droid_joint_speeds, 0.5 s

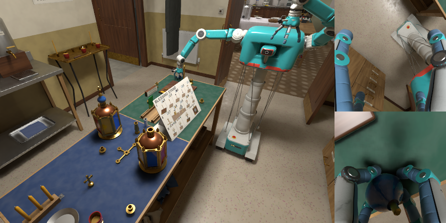R joints 37 90 -102 64 -56 35 -50, 211 -760 819, -7 -14 -99, -94 -31 11, 41, tips 0 -27 123, 22 0 123, 0 27 124, -35 0 123. L joints 114 35 -58 74 -67 116 -17, 414 67 1359, 0 0 -100, 0 -100 0, 126, tips 0 73 123, 73 0 123, 0 -73 123, -73 0 123. Torso joints 538. Base. Camera 1746 4 1645, -69 -41 -60, -50 86 -1

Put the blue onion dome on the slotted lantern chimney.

[0.00, 0.00, 0.00, 0.00, 0.00, 0.00, 0.00, 0.73, 0.000, -0.004, 0.000, 0.000, 0.000, 0.000, 0.000, -0.004, -0.001, -0.036, 0.000, 0.001, 0.00, 0.00, 0.00, 0.00, 0.00, 0.00, 0.00, 0.00, 0.000, 0.000, 0.000, 0.000, 0.000, 0.000, 0.000, 0.000, 0.000, 0.000, 0.000, 0.000, 0.000, 0.000, 0.000, 0.000]
